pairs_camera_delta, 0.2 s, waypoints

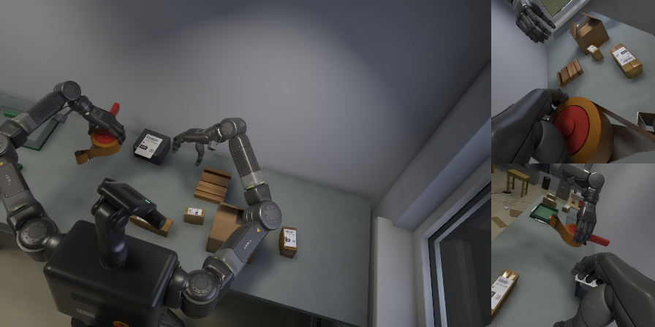R -209 -27 1422, -37 69 62, -86 -51 5, 77, tips 15 1 125, 21 93 125, 4 93 125, -12 94 121, -27 94 108. L -524 -92 1505, -9 63 77, -98 -17 2, 96, tips 1 17 119, 22 -108 121, 3 -107 123, -16 -98 121, -33 -87 110. Base. Camera 1387, 16 -61 -77

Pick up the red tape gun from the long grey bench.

R: position x=-32 y=-16 z=+4 rotation rx=+2.0 ry=-8.4 rz=-6.9 grip=+1 thumb thumb_x=+0 thumb_y=+0 thumb_z=+0 index index_x=+0 index_y=-1 index_z=+0 middle middle_x=+0 middle_y=-1 middle_z=+0 little little_x=+0 little_y=+2 little_z=+0 | L: position x=+41 y=+28 z=-28 rotation rx=-1.0 ry=+3.5 rz=+4.2 grip=-2 thumb thumb_x=+0 thumb_y=-36 thumb_z=+7 index index_x=-1 index_y=+13 index_z=+3 middle middle_x=+0 middle_y=+12 middle_z=+1 ring ring_x=+2 ring_y=+16 ring_z=+1 little little_x=+0 little_y=-1 little_z=+0 | base forward=+0 left=+0 turn_left=+0.0
